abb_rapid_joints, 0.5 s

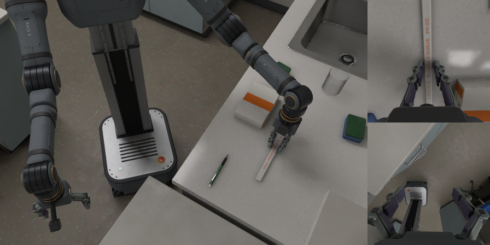R joints 49 0 51 0 -100 0, 641 -216 105, 0 0 -100, 0 -100 0, 106. L joints 28 36 55 41 -84 -66, 537 490 21, 12 -13 -98, -71 -71 0, 24. Torso joints 867. Camera 1051 37 1079, -54 12 -83, 23 97 0
T_ROB_R: MoveAbsJ [49.3,0.0,50.8,-0.1,-100.0,0.0], vmax, fine, tool0;
T_ROB_R: g_MoveTo 106.0;
T_ROB_L: MoveAbsJ [27.8,36.5,55.0,41.2,-84.1,-65.7], vmax, fine, tool0;
T_ROB_L: g_MoveTo 24.4;
Set_torso [867.2];

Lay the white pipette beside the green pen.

T_ROB_L: MoveAbsJ [27.9,36.5,54.9,41.2,-84.2,-65.8], vmax, fine, tool0;
T_ROB_L: g_MoveTo 0.0;
